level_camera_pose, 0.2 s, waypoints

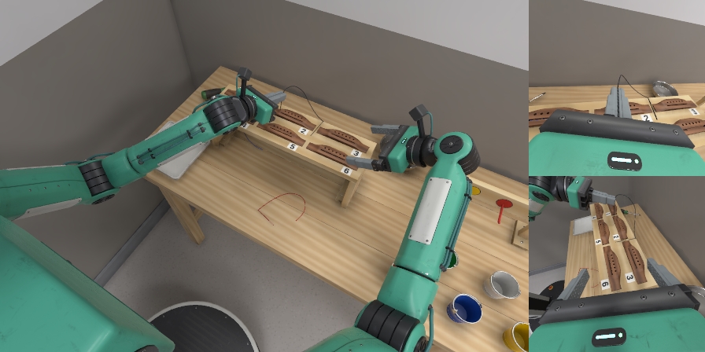R 228 625 487, -66 52 55, 63 -2 78, 110. L 25 624 662, 68 33 65, 69 0 -72, 1. Camera 871, -3 84 54, 100 3 0
R557656372434552555563498578110 L506656416568533565569500428001

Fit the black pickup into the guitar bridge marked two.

L507657416573532560564500423004
